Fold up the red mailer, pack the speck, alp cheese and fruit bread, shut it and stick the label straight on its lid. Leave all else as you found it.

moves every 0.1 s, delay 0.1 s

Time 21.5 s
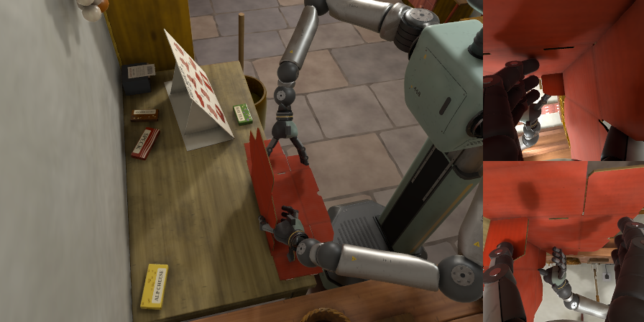C553 R544767454502574432599508511126t500423644i523574646m500574646r477574646e570674561 L531769403466554577406481472063t500541645i523462646m500460646r477460646e623700326

R493500473e484501476 Li500489501
R490501478500501501500e487502479
R491501485
R495500493 Li500489501
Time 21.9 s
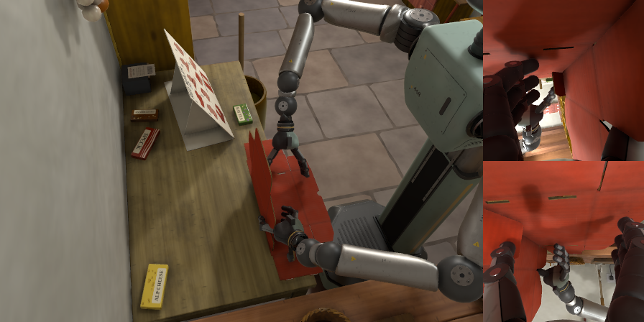C553 R541767443500574433599509510126t500426645i523574646m500574646r477574646e565675553 L531769403467554577406481472064t500542644i523461646m500460646r477460646e623700326

Li500488501
Rt500499500
hold
Lt500497500
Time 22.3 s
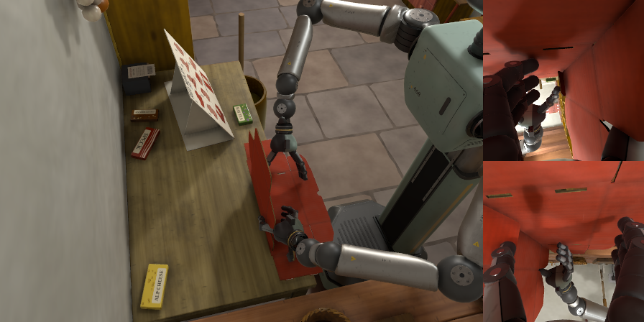C553 R540767443500574432599509510126t500426646i523574646m500574646r477574646e564675552 L531769403467554577406481472064t500542644i523461646m500460646r477460646e623700326

Rt500498499 Lt500497501
R499500500 Li500487501
hold
Rt500497499
hold
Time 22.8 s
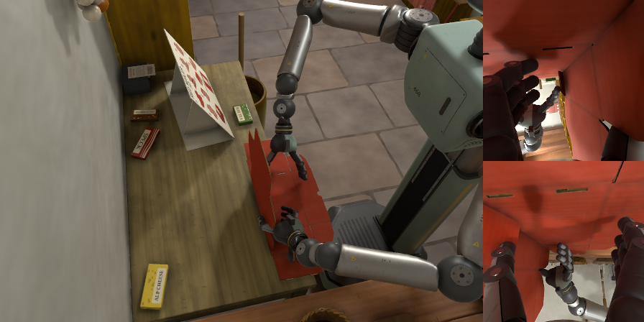C553 R540767443500574432599509510126t500425645i523574646m500574646r477574646e564675552 L530769403467554577406481472063t500542645i523461646m500460646r477460646e623700326

hold
R502500502t500498499
R515499513498502502500
R528497526496504504500t500499499 Li500487502
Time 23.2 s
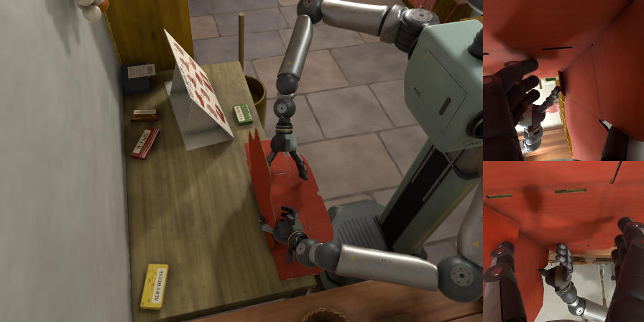C553 R543767445498573432599510508126t500423645i523574646m500574646r477574646e566675556 L530769403467554577406481472063t500541645i523460646m500460646r477460646e623700326

R535497534496505505500
R536499534495505505500t500501500
R536504534494506504500 Li500486501
R536509534493506504500
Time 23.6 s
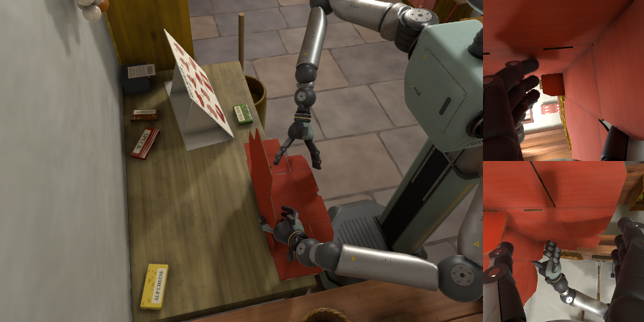C553 R560767461486566426598519498126t500424644i523574646m500574646r477574646e583678575 L531769403467554577406481472063t500542645i523461647m500460646r477460646e623700326

R535514534492506504500 Li500485501
R535518535492507504500
R534518534492507504500e541508521 Lt500498500
R531519532492506504500e531507514
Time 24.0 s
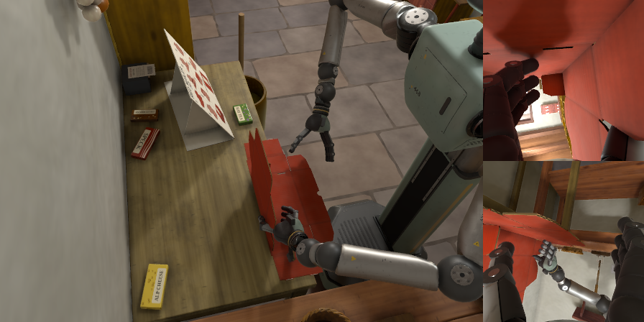C553 R574773474476557422596523487126t500424645i523574646m500574646r477574646e603682587 L531769403467554577406481472063t500541645i523461647m500460646r477460646e623700326

R522525522494504503500e515512505
R512530509497503502500 Lt500498499i500484500
R504530496
R498522484499500500500
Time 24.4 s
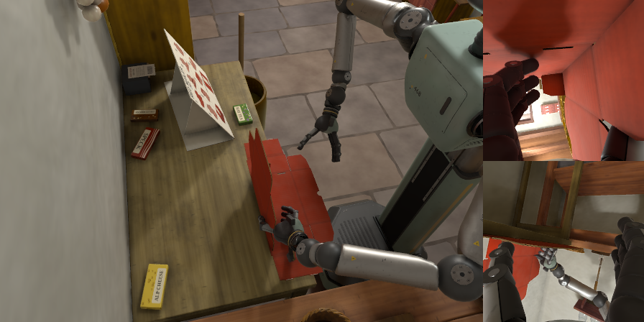C553 R580786478470552420595525481126t500424645i523574646m500574646r477574646e604690586 L530769403467554577406481472063t500542645i523461646m500460646r477460646e623700326

R495511476 Li500484501
R496502474 Lt500498500
R498487482 Li500484501
R499474490
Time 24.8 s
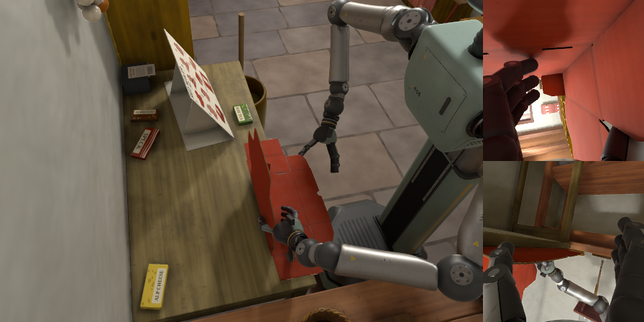C553 R578784470470551420595525481126t500424645i523574646m500574646r477574646e599695581 L530769403467554577406481472063t500541644i523460646m500460646r477460646e623700326

R501469491
R502471487 Lt500498501
R503475481
R504480476e489503493
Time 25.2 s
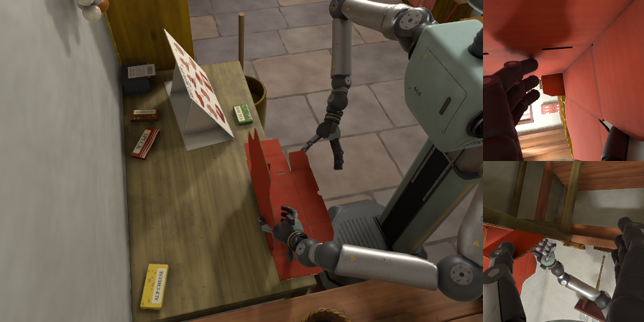C553 R579773464470552420595525481126t500424645i523574646m500574646r477574646e600691583 L530769403467554577406481472064t500542645i523460646m500460646r477460646e623700326

R506488471e483511486
R506496470t500500501e482518481
R506503471e483521480
R505509474e485522479 Li500484501
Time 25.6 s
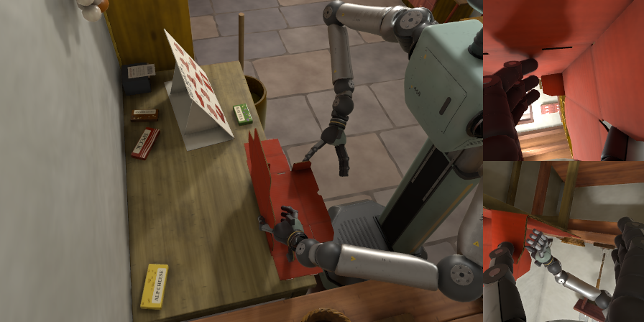C553 R581772451470551419595525481126t500423645i523574646m500574646r477574646e593698576 L530769403467554577406481472063t500542645i523460646m500460646r477460646e623700326

R504513479e488521480
R506513486
R516508500t500502500
R528503514 Li500483501
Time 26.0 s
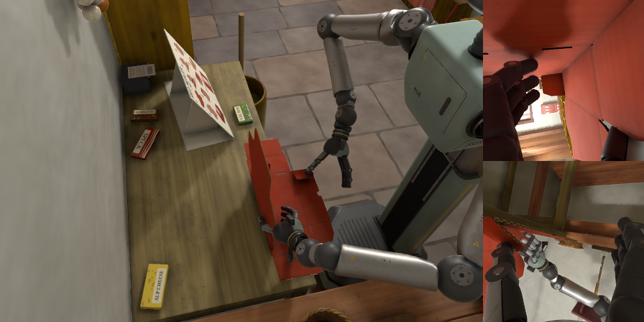C553 R585776446470551420595525481126t500423645i523574646m500574646r477574646e591705571 L530769403467554577406481472063t500541645i523460646m500460646r477460646e623700326

R528508520t500503500
R521517518
R508526512t500501500
R494530507t500499500e498508493
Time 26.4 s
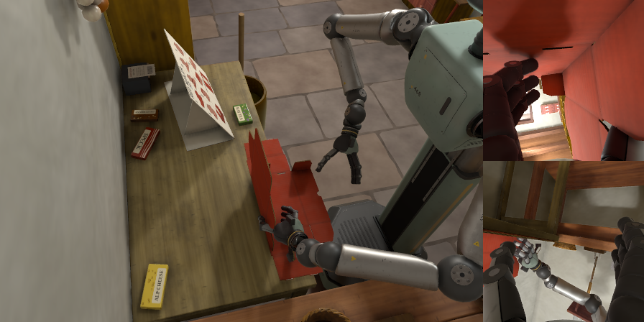C553 R594783454470551420595525481126t500426645i523574646m500574646r477574646e596707574 L530769403467554577406481472063t500542645i523460647m500460646r477460646e623700326

R481521501t500498500e491503491
R474507497 Lt500499500
R476492495
R484479496
